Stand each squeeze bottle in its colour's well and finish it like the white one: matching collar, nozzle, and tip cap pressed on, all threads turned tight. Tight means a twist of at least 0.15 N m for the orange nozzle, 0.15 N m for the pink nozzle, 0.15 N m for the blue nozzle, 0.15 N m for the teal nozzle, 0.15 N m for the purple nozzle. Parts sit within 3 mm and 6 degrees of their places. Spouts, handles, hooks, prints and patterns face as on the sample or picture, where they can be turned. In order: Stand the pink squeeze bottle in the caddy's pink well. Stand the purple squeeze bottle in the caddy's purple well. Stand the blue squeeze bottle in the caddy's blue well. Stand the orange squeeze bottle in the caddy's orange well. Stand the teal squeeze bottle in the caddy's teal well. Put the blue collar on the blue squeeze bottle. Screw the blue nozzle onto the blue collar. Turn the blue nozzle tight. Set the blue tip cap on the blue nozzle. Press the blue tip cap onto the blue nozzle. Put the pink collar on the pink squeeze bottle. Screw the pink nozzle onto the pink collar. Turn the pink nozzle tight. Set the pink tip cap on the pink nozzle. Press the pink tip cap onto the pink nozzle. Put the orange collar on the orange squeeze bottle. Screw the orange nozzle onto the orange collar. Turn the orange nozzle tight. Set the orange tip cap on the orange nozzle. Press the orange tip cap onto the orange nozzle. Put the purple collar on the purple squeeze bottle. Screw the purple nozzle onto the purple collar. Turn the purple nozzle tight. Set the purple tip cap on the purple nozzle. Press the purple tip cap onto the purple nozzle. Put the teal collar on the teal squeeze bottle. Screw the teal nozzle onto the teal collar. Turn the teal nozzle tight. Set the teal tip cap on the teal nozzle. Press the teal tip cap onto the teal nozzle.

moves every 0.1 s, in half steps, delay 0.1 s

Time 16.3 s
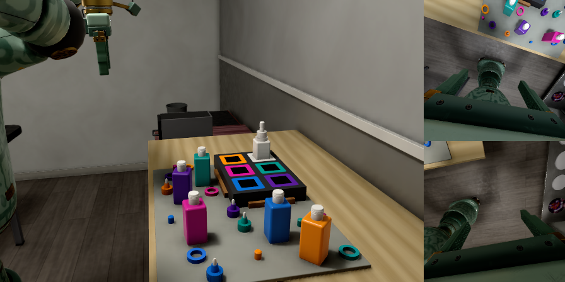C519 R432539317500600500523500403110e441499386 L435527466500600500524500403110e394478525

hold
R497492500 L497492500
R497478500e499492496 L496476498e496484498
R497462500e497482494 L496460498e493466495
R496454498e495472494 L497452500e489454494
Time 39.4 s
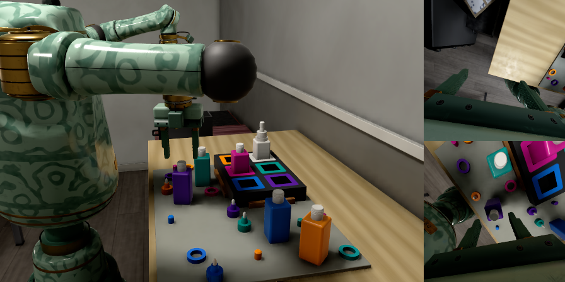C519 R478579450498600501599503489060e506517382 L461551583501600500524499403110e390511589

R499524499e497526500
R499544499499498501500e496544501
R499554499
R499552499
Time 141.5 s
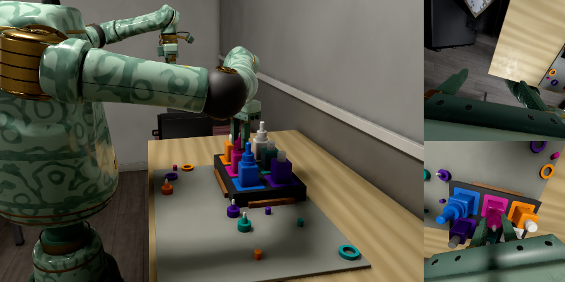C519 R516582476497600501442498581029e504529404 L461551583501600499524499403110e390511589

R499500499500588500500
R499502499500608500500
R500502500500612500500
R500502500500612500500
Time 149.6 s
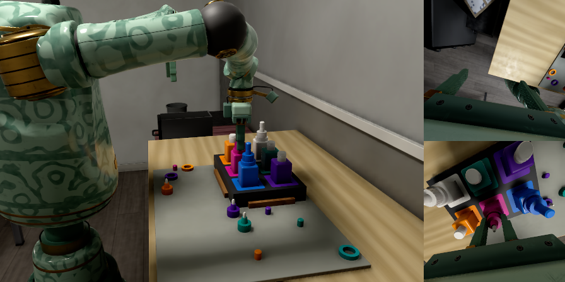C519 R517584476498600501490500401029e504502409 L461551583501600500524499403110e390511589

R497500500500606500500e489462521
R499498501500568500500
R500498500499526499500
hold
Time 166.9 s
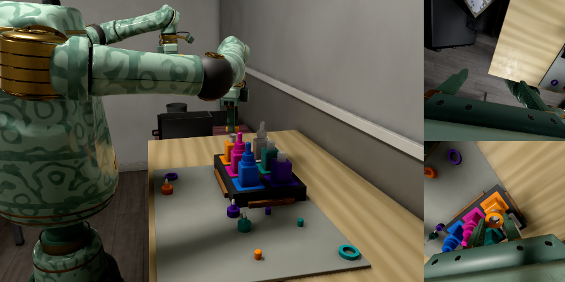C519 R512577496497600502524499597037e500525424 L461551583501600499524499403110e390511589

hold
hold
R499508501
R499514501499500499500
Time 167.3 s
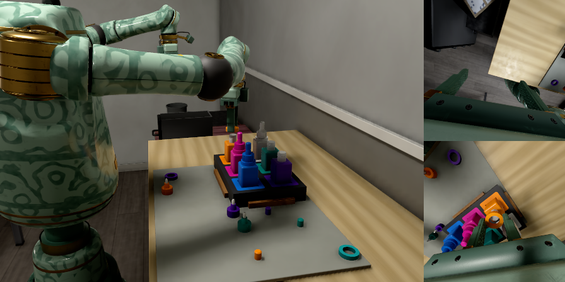C519 R512577497497600502524499597037e500525425 L461551583501600500524499403110e390511589

R500514500
R501512499
R500514500
R500516500
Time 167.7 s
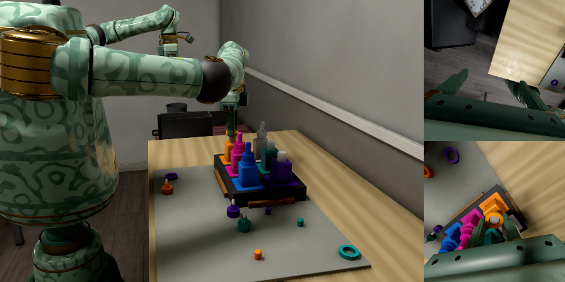C519 R512581497498600501524500597037e499527425 L461551583501600499524499403110e390511589

R499520499
R499522499
R499518499
R500510500
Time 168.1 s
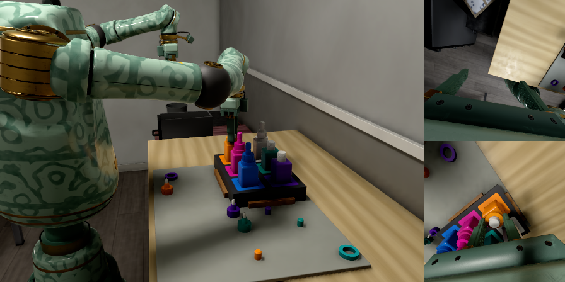C519 R512585497498600501524500597037e498530425 L461551583501600499524499403110e390511589

R500504500
hold
hold
R499500499500500500513
hold
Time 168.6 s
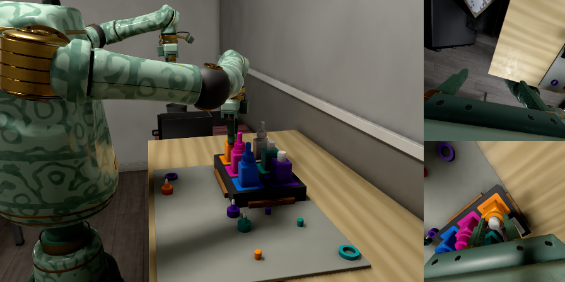C519 R512586497498600501524500597037e498530425 L461551583501600500524499403110e390511589

hold
hold
R495486497500492500500
R488460492501476499500
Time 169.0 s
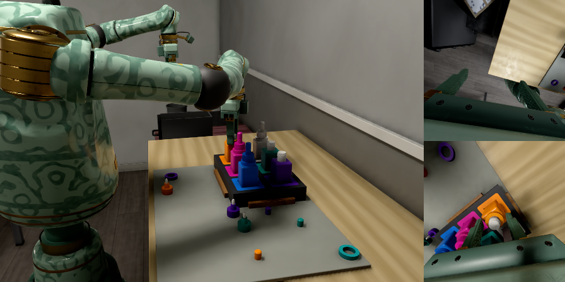C519 R512586497498600501524500597050e498531425 L461551583501600499524499403110e390511589

R469454477501464499497
R439474455500460500500
R420500440499458501500
R413524436499460501500
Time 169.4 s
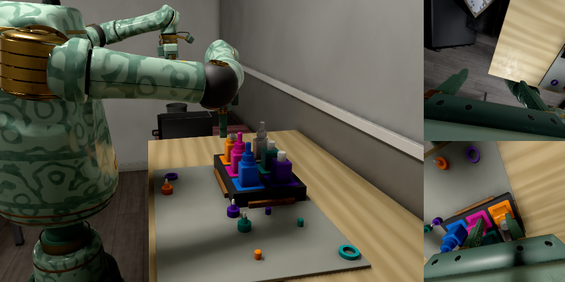C519 R505579492498600502501498600047e501528418 L461551583501600499524499403110e390511589

R413536436499460501500
R414540437500460503500e499544450
R414540437498460504500e493546456
R414540437497460503500
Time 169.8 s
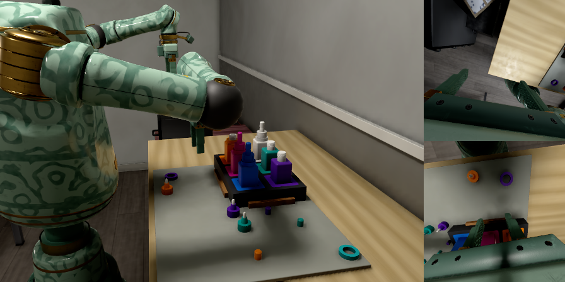C519 R485586476497600502468497595047e503535406 L461551583501600499524499403110e390511589

R418538442499460501500
R427534448499460501500
R444530459499462501500
R467526475499468501500
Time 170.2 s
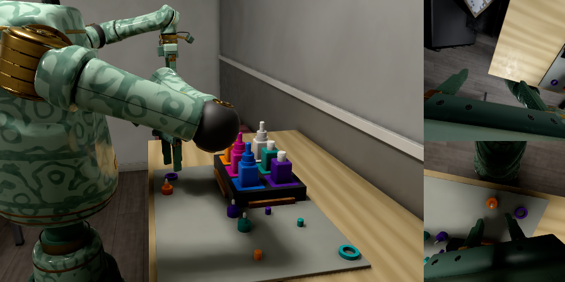C519 R468593464497600501441497581047e501543398 L461551583501600499524499403110e390510589

R485520489500480500500
R493510495
hold
hold
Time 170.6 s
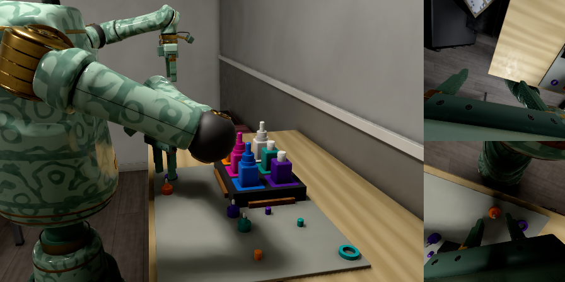C519 R465596462497600501432497573047e499547396 L461551583501600499524499403110e390510589

hold
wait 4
R503520500
R503542500499498501500e481540493
R501552499
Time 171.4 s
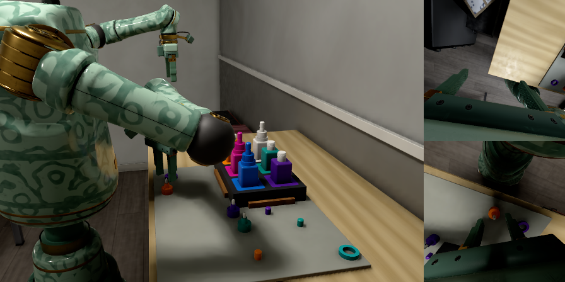C519 R466599462496600501432497573047e499548396 L461551583501600499524499403110e390510589

R501548499
R500532500
R500518500
R500508500
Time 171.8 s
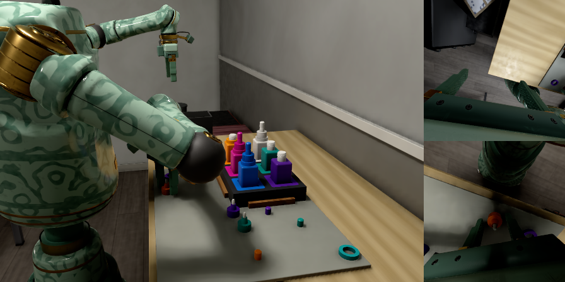C519 R466608462496600500431497573047e494556394 L461551583501600500524499403110e390511589

R499502499499500499468
R499500499
hold
hold
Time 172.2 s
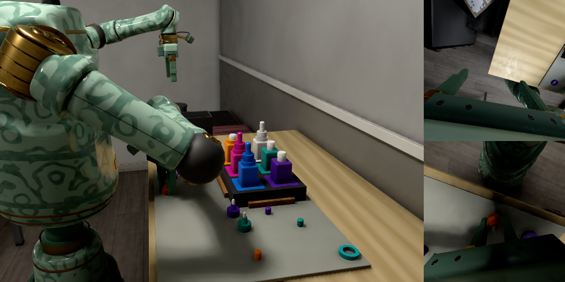C519 R466609462496600500431498573029e494557394 L461551583501600500524499403110e390511589

R501496501
R507478505503494500500
R515456511503486500500
R535446528500474500500
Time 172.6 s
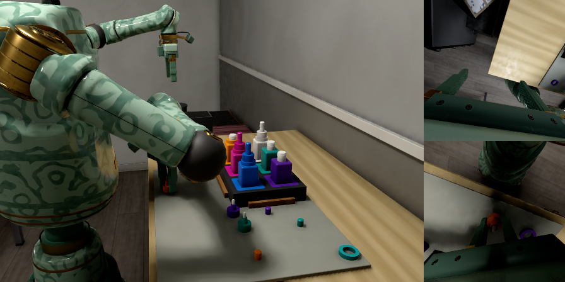C519 R467606463496600501429497570029e495556394 L461551583501600499524499403110e390511589

R557446543499464501500e518466535
R567446551500460500500e512470538
R569446551501460499500e511470539
R569448551501460499500
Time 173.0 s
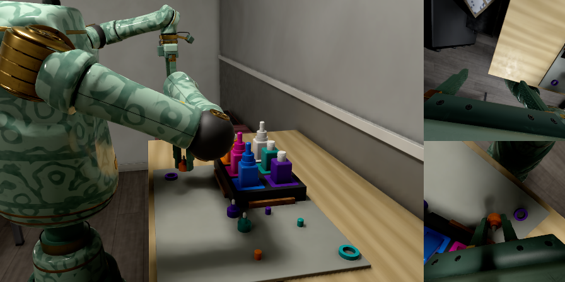C519 R479594472496600500413496550029e499548401 L461551583501600500524499403110e390511589

R568448549500458500500
R569448551501458499500
R569448551501460499500
R571452552501460499500
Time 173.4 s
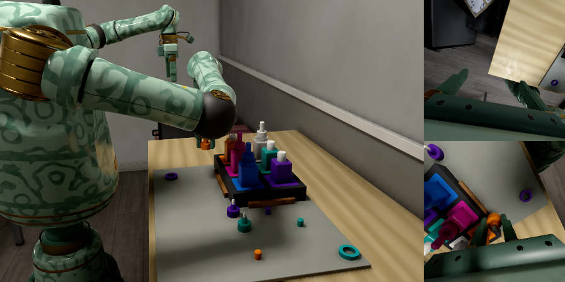C519 R492585482496600500403496524029e500541410 L461551583501600500524499403110e390511589

R569456551501458499500
R564466548501460499500
R554478540502460496500
R535498525502466496500
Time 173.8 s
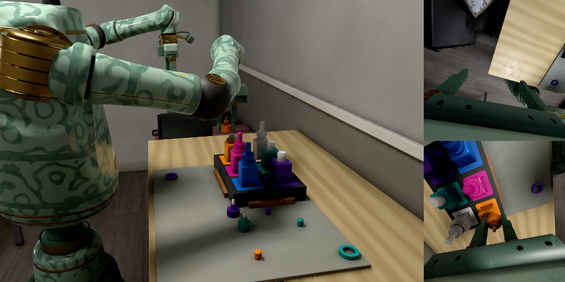C519 R509575494495600500401495490029e498535423 L461551583501600500524499403110e391511589

R518512511500474497500
R507512502500486500500
hold
R500500500
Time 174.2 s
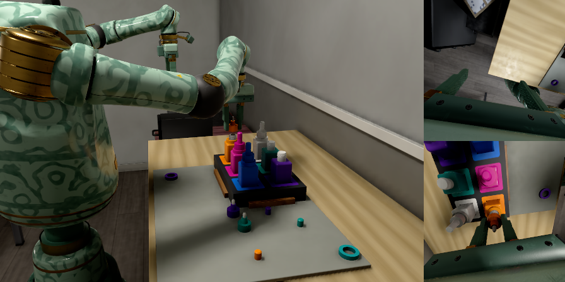C519 R513577497496600500403497474029e495536428 L461551583501600500524499403110e391511589

hold
hold
R500506500500500497500
R501514499
R500516497501500499500
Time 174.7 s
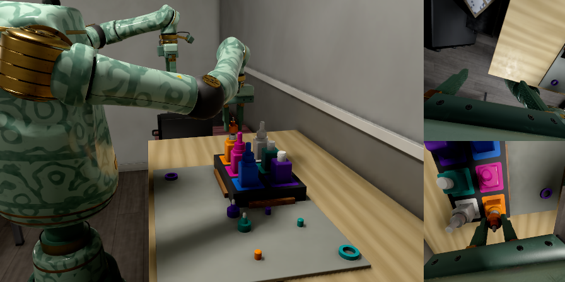C519 R513578497498600500403498474029e495536428 L461551583501600499524499403110e390511589

R499516499
R500514500
R500510500500508500500
R497504500500546500500
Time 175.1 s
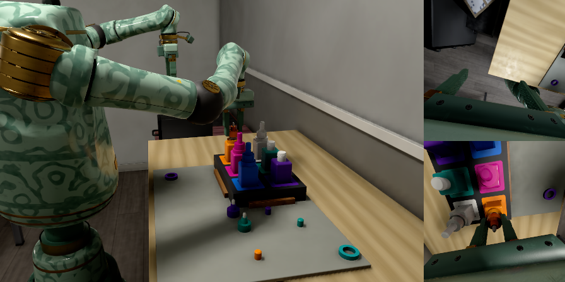C519 R513581497498600501403498475029e495539428 L461551583501600499524499403110e390511589

R499502499500588500500e503496497
R499502499501606501500
R499502499501612501500
R497502500501612501500
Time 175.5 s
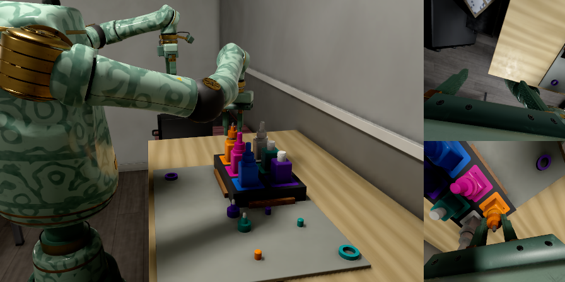C519 R513581497497600501407497537029e495538427 L461551583501600499524499403110e390511589

R497502500501614501500
R497502500500614500500
R499502501500612500500
R499502501501612501500
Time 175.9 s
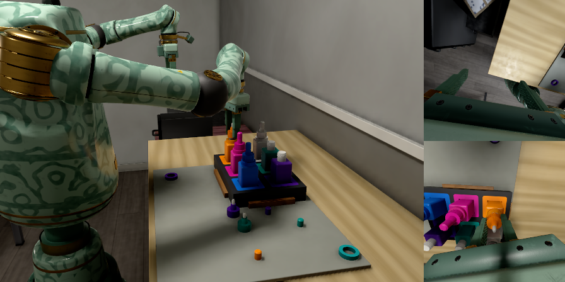C519 R512582497498600501465498594029e497534426 L461551583501600500524499403110e390511589

R499502501503612500500
R499502501501612499500
R499502501501612499500
R500502500503612500500
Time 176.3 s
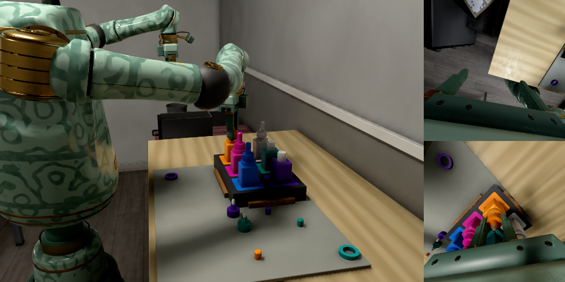C519 R512582497498600501546500589029e498530426 L461551582501600500524499403110e391511589

R501504501501612501500
R501504501500614500500
R501502501500612500500
R500502500501612499500
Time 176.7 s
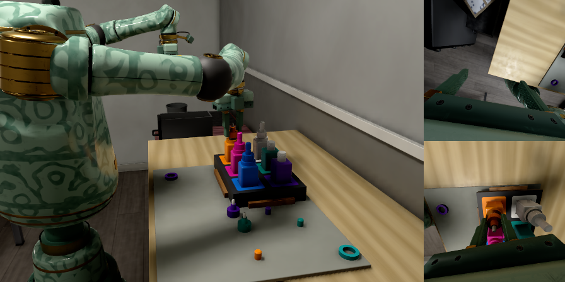C519 R513582497498600501597502526029e499526425 L461551582501600500524499403110e390511589

R501502499501612499500
R501502499501612499500
R503502500500612500500
R501502499500612500500
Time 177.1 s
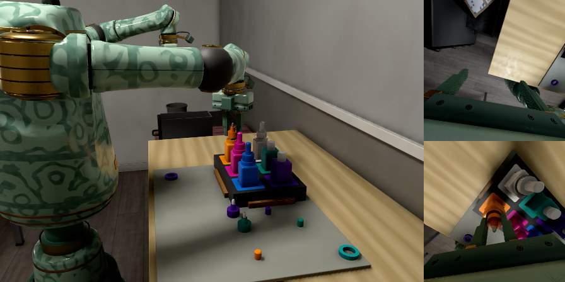C519 R513582497498600501584502445029e500521425 L461551583501600500524499403110e390511589

R501502499499612499500
R501502499500610500500
R501502499500610500500
R500502497500612500500
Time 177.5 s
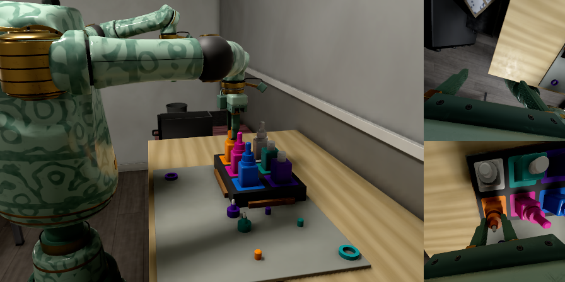C519 R513582497498600501516501401029e500516426 L461551583501600500524499403110e390511589

R500502497500612500500
R500502497500612500500
R500502497500604500500
R499502499500564500500
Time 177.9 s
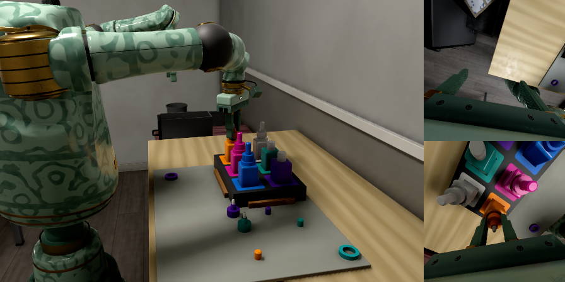C519 R513582497498600501438499421029e500511426 L461551583501600499524499403110e390511589

R499502499499522501500
R500502500499504501500
hold
hold
